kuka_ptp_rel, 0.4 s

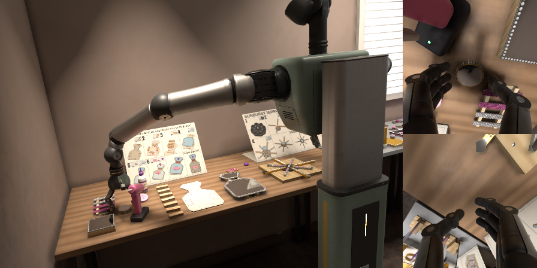R joints 93 64 -114 115 -71 -7 94, 429 -339 87, -1 0 -100, 70 71 0, 21, tips 0 -20 145, 23 18 146, 0 18 146, -23 19 147. L joints 80 72 -121 43 -58 27 -17, 373 761 31, 0 -1 -100, -7 100 -1, 71, tips 0 45 145, 23 -44 147, 0 -44 146, -23 -43 146. Torso joints 760. Base. Camera -828 753 605, 92 -29 -25, -32 -94 -10

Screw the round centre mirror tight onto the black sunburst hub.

R: GRIP(20.9)
L: PTP_REL {A1 -2.19, A2 -0.84, A3 0.30, A4 -0.75, A5 1.80, A6 0.85, A7 1.04}
L: GRIP(49.0)
L: SET_thumb({thumb_x 0.0, thumb_y -12.3, thumb_z 0.1})
L: SET_index({index_x 0.0, index_y 12.9, index_z 0.0})
L: SET_middle({middle_x 0.0, middle_y 12.3, middle_z 0.1})
L: SET_ring({ring_x 0.0, ring_y 13.4, ring_z 0.0})
